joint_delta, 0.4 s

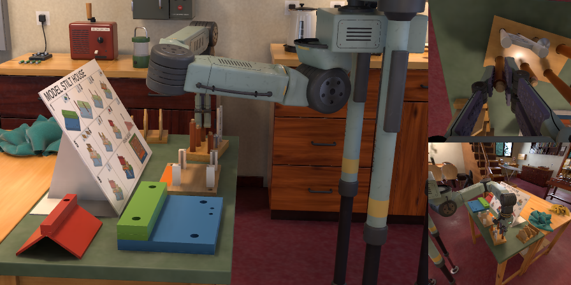R joints -21 98 79 126 77 94 74, 503 -258 82, 0 0 -100, 1 100 0, 13. Torso joints 618. Base. Camera 485 1316 510, -1 -95 -30, -100 1 1

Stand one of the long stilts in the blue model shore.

R483546411475414548502493 B500500500
